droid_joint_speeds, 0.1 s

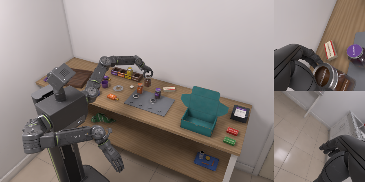R joints 124 26 -112 95 85 -67 71, 575 -65 311, 0 0 -100, 100 0 0, 81, tips 13 -10 103, 18 89 104, 3 90 105, -11 90 102, -24 88 86. L joints 61 125 -90 62 120 -40 -7, 92 832 202, 0 0 -100, -48 -88 0, 47, tips 12 -8 105, 20 -67 105, 5 -67 105, -9 -36 47, -18 -35 42. Torso joints 751. Base. Camera 1184 -586 1348, -53 61 -59, 77 64 -2

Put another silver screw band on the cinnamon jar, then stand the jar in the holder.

[0.00, 0.00, 0.00, 0.00, 0.00, 0.00, 0.00, 0.00, 0.000, 0.000, 0.000, 0.000, 0.000, 0.000, 0.000, 0.000, 0.000, 0.000, 0.000, 0.000, 0.000, 0.000, 0.000, 0.17, 0.00, -0.01, -0.27, 0.05, -0.19, -0.29, 0.60, 0.000, 0.000, 0.000, 0.000, 0.000, 0.000, 0.000, 0.000, 0.000, 0.000, 0.000, 0.000, 0.000, 0.000, 0.000, 0.000, 0.000, 0.000, 0.00]
